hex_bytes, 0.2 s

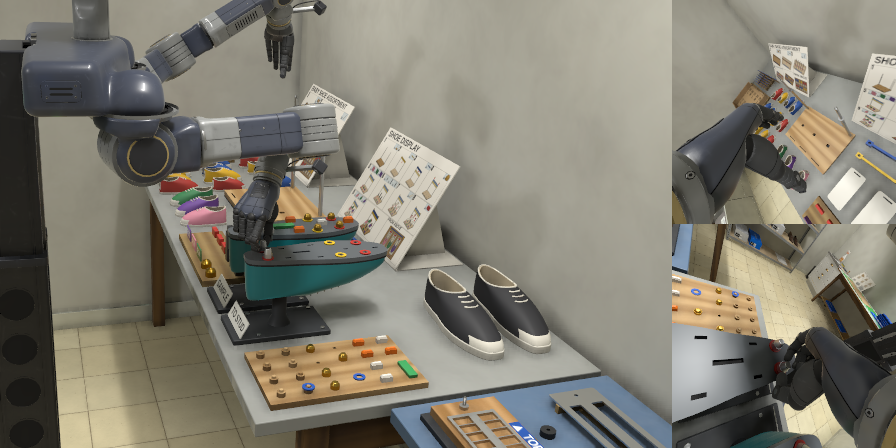R -118 600 1508, -2 100 -6, -29 -6 -96, 10, tips 17 29 107, 17 65 108, 6 44 74, -10 40 66, -21 39 60. L -115 325 2090, 0 100 0, -1 0 -100, 96, tips 15 12 123, 21 -106 124, 4 -106 125, -13 -107 122, -28 -104 102. Base. Camera 753, 2 33 94, 100 -6 0

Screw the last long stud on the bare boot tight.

7FF8067FA81181081AF8280E8457FB80C7CC802800800800800800800800800800800800800800800800000800800800800800800800800800800800800800800800800800800
